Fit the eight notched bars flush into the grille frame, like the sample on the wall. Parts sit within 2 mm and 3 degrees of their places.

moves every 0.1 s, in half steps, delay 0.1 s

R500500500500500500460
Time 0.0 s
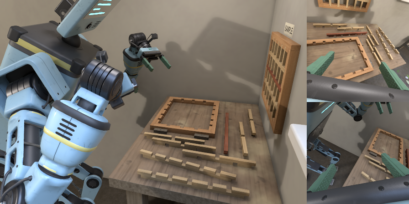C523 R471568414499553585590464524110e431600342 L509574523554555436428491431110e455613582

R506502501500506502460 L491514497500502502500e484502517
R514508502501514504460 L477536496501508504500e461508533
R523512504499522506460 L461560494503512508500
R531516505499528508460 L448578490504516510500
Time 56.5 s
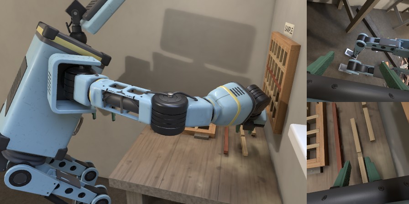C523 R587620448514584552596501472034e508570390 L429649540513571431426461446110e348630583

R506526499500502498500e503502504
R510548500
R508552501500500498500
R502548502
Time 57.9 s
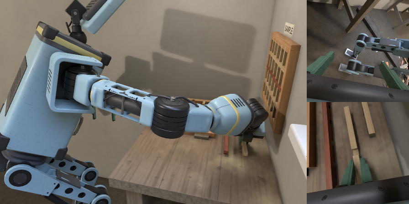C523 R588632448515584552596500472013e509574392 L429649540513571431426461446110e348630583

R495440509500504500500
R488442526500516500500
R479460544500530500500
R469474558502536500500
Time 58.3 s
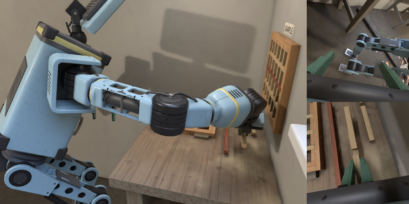C523 R587622451518584551594500466013e508570389 L429649540513571431426461446110e348630583

R464484567502536500500
R463494571500536502500
R463498571500536502500e513486518
R463500571500536500500e516490526
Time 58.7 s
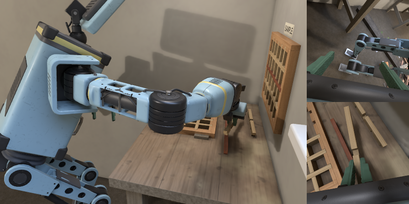C523 R580618465532584544581499442013e507568388 L429649540513571431426461446110e348630583

R464498569500538500500e520498533
R464500567500538502500e523502541
R464500565500538500500e526500550
R464500565500538500500e528500560
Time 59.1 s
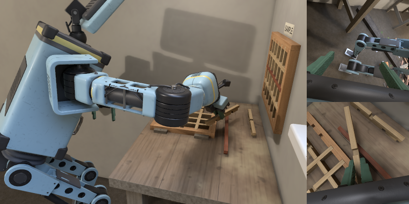C523 R572618480543584533562499422013e512566395 L429649540513571431426461446110e348630583

R464500567500538500500
R464500567500536500500
R462500565500536500500
R462500565500538500500
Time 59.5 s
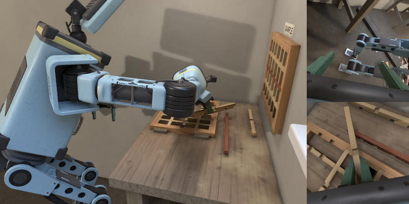C523 R564618495550584519538499407013e518567410 L429649540513571431426461446110e348630583

R464500565500538500500e515500595
R462500565500536500500e510498598
R462500567500536500500e502502601
R460502569500538500500e495506606
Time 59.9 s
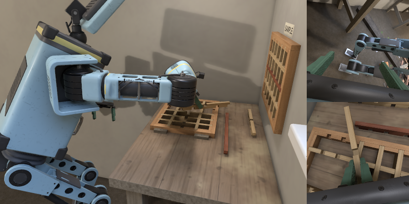C523 R556618510554584504510499401013e521568431 L429649540513571431426461446110e348630583

R459504571500536500500
R462510563500536498500
R468514552500534498500
R476520538500526500500
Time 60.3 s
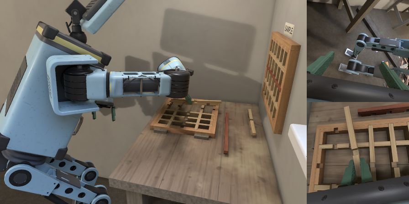C523 R547620525553584489481499402013e518570454 L429649540513571431426461446110e348630583

R484520527502516500500
R492512513502508500500
hold
hold
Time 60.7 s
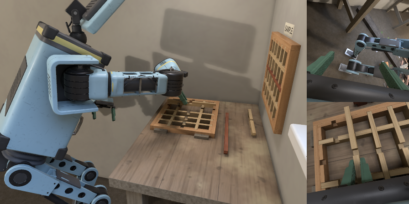C523 R543623531551584481467499405013e515573465 L429649540513571431426461446110e348630583

R500500500
hold
R500502500
R500504502
R500508502
R500510500
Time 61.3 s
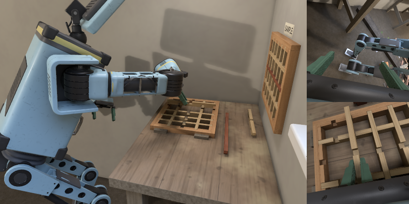C523 R543624531551584482467499405013e515573465 L429649540513571431426461446110e348630583

R500510500
R498508500
R494506503
R496506503
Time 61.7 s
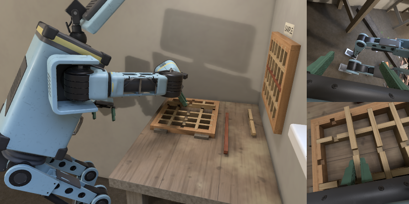C523 R543626531551584482467499405013e514574465 L429649540513571431426461446110e348630583

R500508500
R502512500
R502512500
R500510500
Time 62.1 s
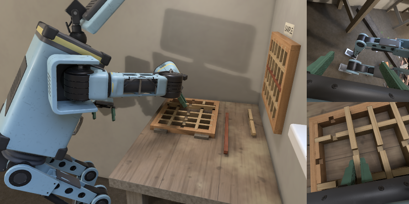C523 R543628531551584482467499405013e514575465 L429649540513571431426461446110e348630583

R497508496
R497504494
R499506496
R500510498
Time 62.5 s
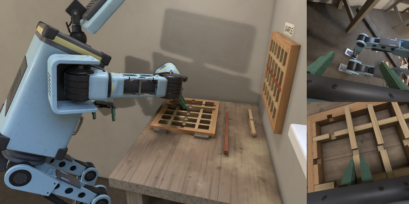C523 R543629531551584482467500405013e514576464 L429649540513571431426461446110e348630583

R500512500
R500512500
R500510500
hold
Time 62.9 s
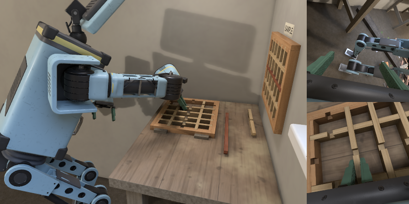C523 R543632531551584482467499405013e514577465 L429649540513571431426461446110e348630583

hold
R500502500500500502517
hold
R500500500
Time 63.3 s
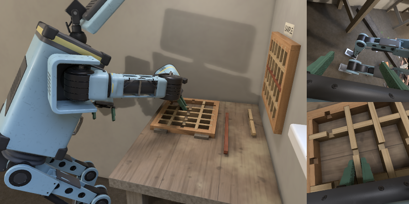C523 R542632531551584482468499405024e514577465 L429649540513571431426461446110e348630583

hold
hold
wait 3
R504470497
R509442492498496498500
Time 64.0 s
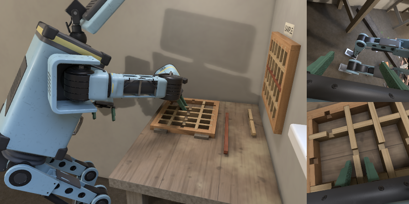C523 R542632531550584482467499405030e514577465 L429649540513571431426461446110e348630583

R522442484495484497500
R535458476493470497500
R542468473491464495500
R542474471491464495500
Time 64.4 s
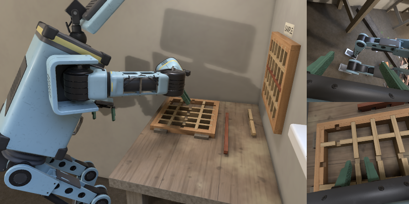C523 R547621528554583486479497402030e517571459 L429649540513571431426461446110e348630583

R544482469491466495500
R549488466491466495500
R554494461491464495500e510482438
R556496459493464495500
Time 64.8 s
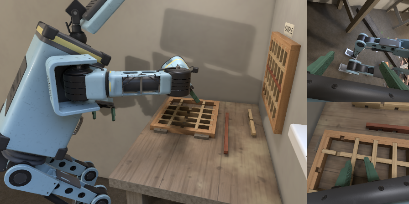C523 R559616520560580497510489401030e521565443 L429649540513571431426461446110e348630583

R554498461493466497500
R551502463491466497500
R551502463491464495500
R551502463491464495500
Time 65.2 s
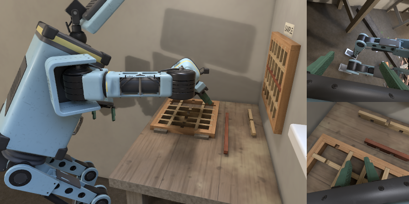C523 R569616512561579507532484407030e521564433 L429649540513571431426461446110e348630583

R551502463493466495500
R551502463493464495500
R551502463491464495500
R551502463491466495500
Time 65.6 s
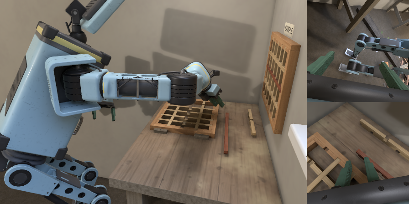C523 R581616504560577520556477420030e520564422 L429649540513571431426461446110e348630583

R551502463491466495500
R549502464493464495500
R549500464493464495500e497496482
R551500461491464495500
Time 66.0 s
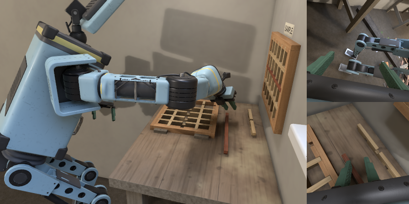C523 R592617496556577530574470439030e519565415 L429649540513571431426461446110e348630583

R549500464491464495500
R545504466491466495500
R536502474493474495500
R525500480495480497500
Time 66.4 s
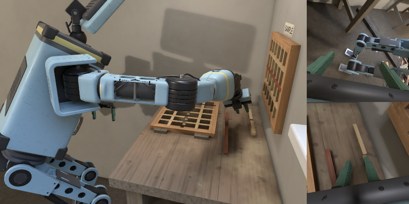C523 R603617487549578540586465463030e519566414 L429649540513571431426461446110e348630583

R513500490
hold
R500500500
hold
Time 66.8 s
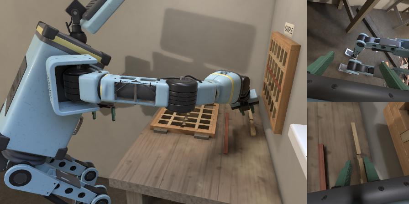C523 R606617485546578543588463471030e519567416 L429649540513571431426461446110e348630583

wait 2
R508518497
R515536495
R517544495
R515540495498500498500
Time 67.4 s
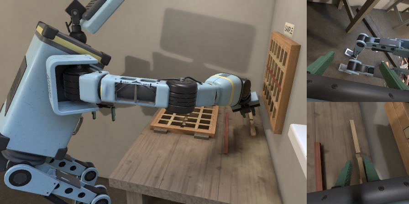C523 R608621484546578542588463471030e519569417 L429649540513571431426461446110e348630583

R514536496
R510528498
R506516497
R502504500
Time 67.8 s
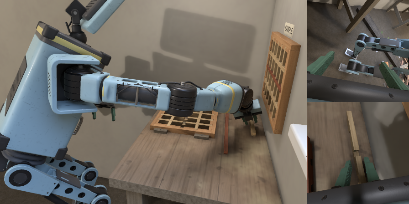C523 R611629483547578542588462472030e520573421 L429649540513571431426461446110e348630583

hold
R500500500500500500470
hold
hold
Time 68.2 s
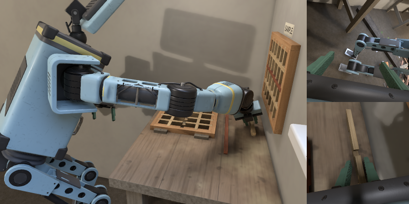C523 R611630483547578542588462472023e520574422 L429649540513571431426461446110e348630583

R500502500
hold
hold
R486472504
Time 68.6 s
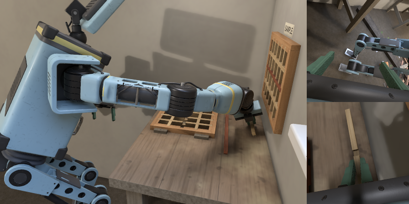C523 R611629483547578542588462472013e520574422 L429649540513571431426461446110e348630583

R473446510502502502500
R469440521504516501500
R465458532507528503500
R462472539509534505500
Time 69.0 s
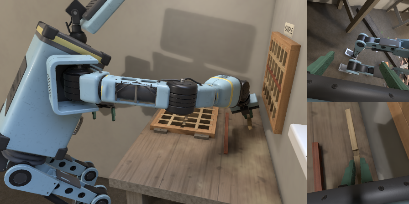C523 R606621486549578540587463466013e519568417 L429649540513571431426461446110e348630583

R458484543509536505500e501474506
R451492548509536505500
R448496553509536507500
R449498551509536507500
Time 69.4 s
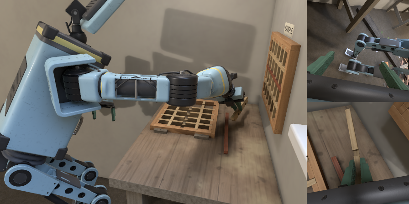C523 R597616495556577531575468443013e520563418 L429649540513571431426461446110e348630583

R451500550509536505500
R451500548509536505500
R451502548509536505500
R453500546509536505500e503496554
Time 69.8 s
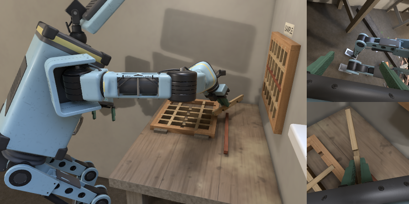C523 R586616507560577520558475422013e521563426 L429649540513571431426461446110e348630583

R453500546509536505500e502498561
R451500548509536505500e498500563
R449502549509536505500
R451498548509536503500
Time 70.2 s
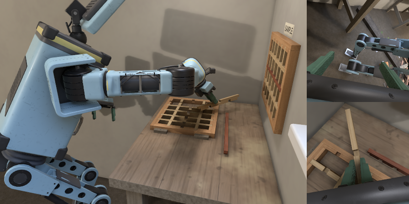C523 R574616519561579507532484407013e521563443 L429649540513571431426461446110e348630583

R451502546509536503500
R449500549509536505500
R449500549509536505500
R447502551509536505500
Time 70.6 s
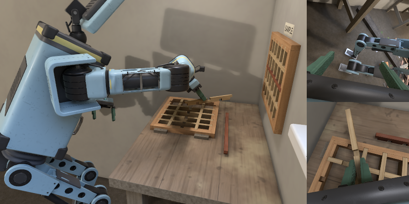C523 R564616528560580497508490401013e519564454 L429649540513571431426461446110e348630583

R446506553509534505500
R451510548509534503500
R460516539507532503500
R470518527507526503500
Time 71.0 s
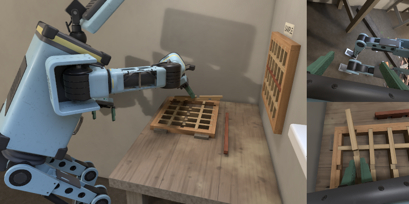C523 R552618539555582486481496402013e513567471 L429649540513571431426461446110e348630582

R479518520504518501500
R489512510502508502500
R497504505
hold
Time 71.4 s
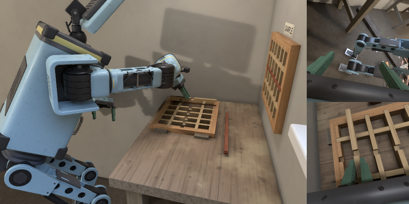C523 R547622544551584481467498405013e508569478 L429649540513571431426461446110e348630582

hold
hold
R500502500
R500504500
R500508500
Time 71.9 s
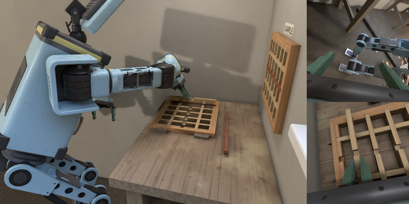C523 R547622544551584481468499405013e508569478 L429649540513571431426461446110e348630583

R500510500
R500510500
R496508501
R494506503
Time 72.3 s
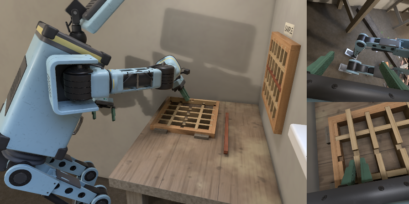C523 R547624544551584481468499405013e508571478 L429649540513571431426461446110e348630583

R496504503
R502506500
R504510499
R502512500
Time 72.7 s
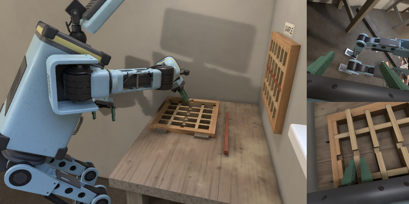C523 R547625544551584481468499405013e508571479 L429649540513571431426461446110e348630582

R498510500
R497506496
R497506494
R499508496
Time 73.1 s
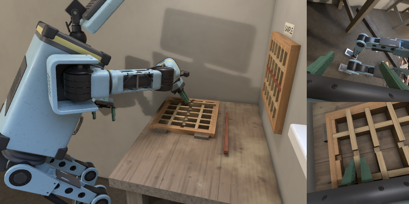C523 R547627544551584482468499405013e508572478 L429649540513571431426461446110e348630583

R500512500
R500514500500500502500
R500512500
R500508500
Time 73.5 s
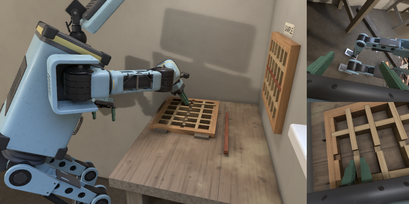C523 R547629544551584482468499405013e507573478 L429649540513571431426461446110e348630582

hold
R500504500
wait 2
R500502500500500498517
R500500500
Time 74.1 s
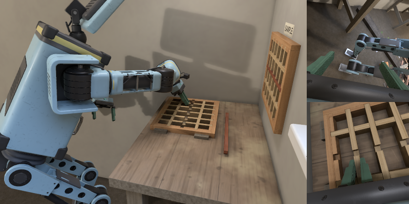C523 R547630544551584482468499405013e507574478 L429649540513571431426461446110e348630582

hold
hold
hold
hold
R502470498500498500504
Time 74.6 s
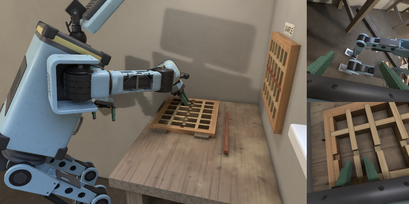C523 R547630544551584482468499405030e507574478 L429649540513571431426461446110e348630583

R505442493500496500500
R511440482500484500500
R518454473498472502500
R523464468498466502500e534470434
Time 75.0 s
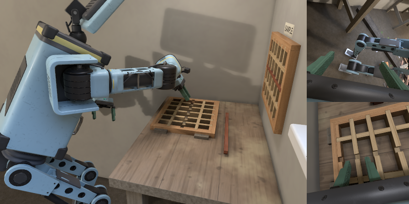C523 R548620542552584485474499404034e511569474 L429649540513571431426461446110e348630582

R523468468498464502500
R523474464498464502500
R526480461500464502500
R529488455500464502500
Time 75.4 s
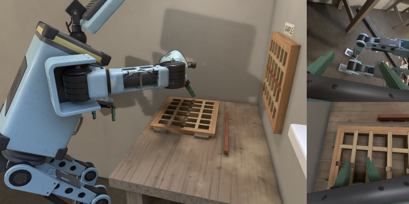C523 R553613535553585499500498400034e517563459 L429649540513571431426461446110e348630583

R533494450500466502500
R533498450500466502500
R533502450498464500500
R531502451498464500500
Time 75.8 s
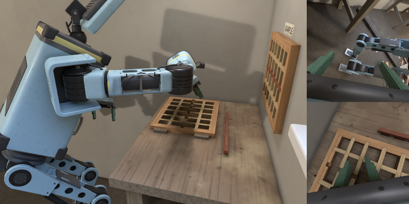C523 R560611524551585513527499404034e521563441 L429649540513571431426461446110e348630583

R529502451500466502500
R529502451500466502500
R531504451500464502500
R531504452500464502500
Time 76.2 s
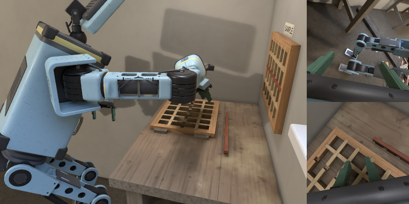C523 R567611513545586526552498415034e521564425 L429649540513571431426461446110e348630583

R531502451500464500500e489498447
R529502451498464500500
R529502451498466500500
R529502451500464502500
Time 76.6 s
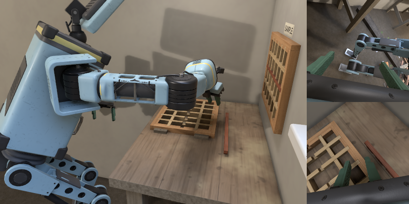C523 R574612501534586538576499435034e518565411 L429649540513571431426461446110e348630582

R528502449500464502500
R529502451498466500500
R527502453498468500500
R520502462500472500500
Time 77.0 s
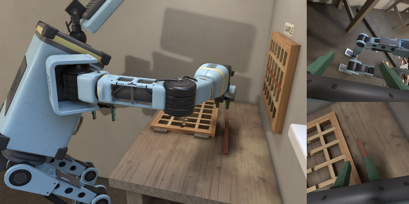C523 R579612491523586545589500454034e517566408 L429649540513571431426461446110e348630582

R514502473500480500500
R508500487500490500500
hold
hold
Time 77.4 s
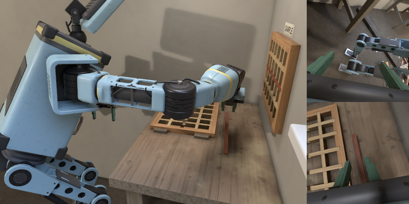C523 R583613484516586548595500468034e517567407 L429649540513571431426461446110e348630582

hold
R493526483498500500500
R488552465
R490562463
